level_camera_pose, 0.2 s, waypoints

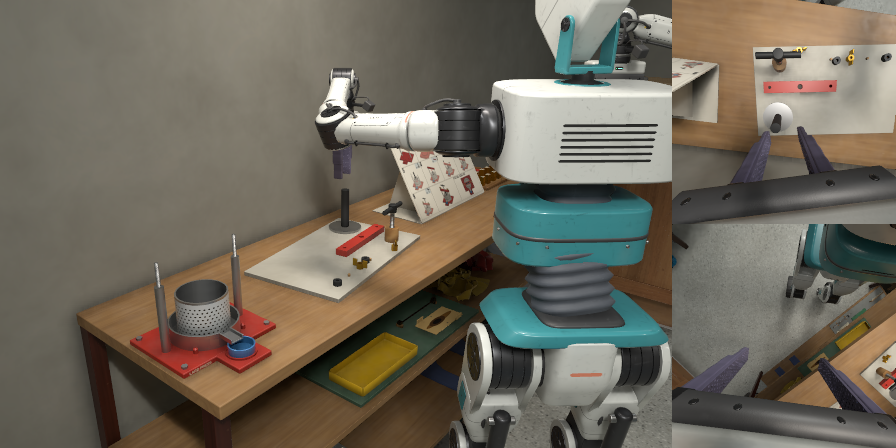R 664 294 1429, 0 100 0, -100 0 -3, 128. L 19 453 1608, 1 100 -1, -41 -1 -91, 49. Base. Camera 645, 0 36 93, 100 0 0
R666574607500600500400500497128 L505613652501600499459499409049 B500500500

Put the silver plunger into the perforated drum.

L507618657500600500456500410049
